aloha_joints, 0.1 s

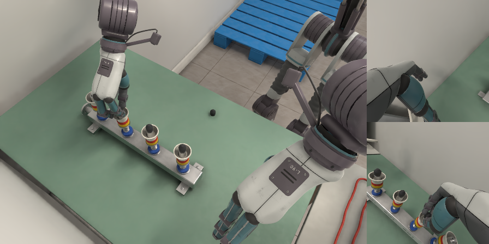R joints 108 52 -107 102 65 -42 37, 756 -197 187, 0 0 -100, 90 43 0, 7, tips 19 41 152, 34 65 154, 8 70 154. L joints 66 43 -34 112 43 -95 39, 729 242 323, 0 0 -100, -100 0 0, 119, tips 21 13 152, 30 -130 154, 6 -130 154. Torso joints 523. Base. Camera 900 271 794, -35 -43 -83, -77 64 -2
[1.152, 0.752, -0.589, 1.949, 0.743, -1.655, 0.684, 1.00, 0.021, 0.013, 0.152, 0.030, -0.130, 0.154, 0.006, -0.130, 0.154, 1.885, 0.908, -1.870, 1.778, 1.139, -0.734, 0.647, 0.06, 0.019, 0.041, 0.152, 0.034, 0.065, 0.154, 0.008, 0.070, 0.154, 0.523, 0.000, 0.000, 0.000]

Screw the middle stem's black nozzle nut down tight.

[1.152, 0.751, -0.591, 1.948, 0.742, -1.655, 0.684, 1.00, 0.021, 0.013, 0.152, 0.030, -0.130, 0.154, 0.006, -0.130, 0.154, 1.853, 0.889, -1.829, 1.827, 0.917, -0.919, 1.056, 0.00, 0.024, 0.058, 0.147, 0.032, 0.058, 0.151, 0.008, 0.061, 0.150, 0.523, 0.000, 0.000, 0.000]
